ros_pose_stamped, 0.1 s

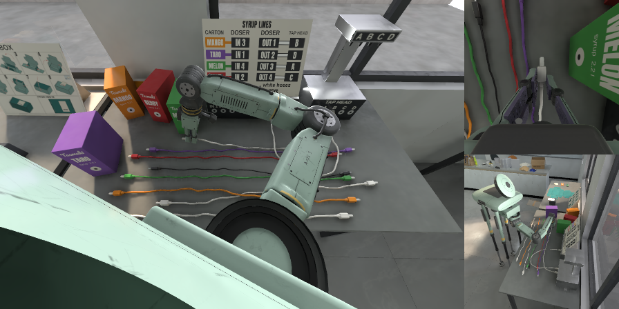R 524 344 60, -7 20 -98, 94 35 1, 15. Base. Head 24 57. Camera 220 29 550, 50 22 -84, 41 -91 0
pose: {position: {x: 0.5243, y: 0.3441, z: 0.0599}, orientation: {x: -0.568, y: -0.816, z: -0.064, w: 0.087}}
gripper: {position: 0.0150}
base: {forward: 0.0000, left: 0.0000, turn_left: 0.000}
head: {pan: 0.419, tilt: 0.993}

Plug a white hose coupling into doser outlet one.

pose: {position: {x: 0.5436, y: 0.3231, z: 0.0829}, orientation: {x: -0.620, y: -0.777, z: -0.069, w: 0.083}}
gripper: {position: 0.0091}
head: {pan: 0.421, tilt: 0.991}
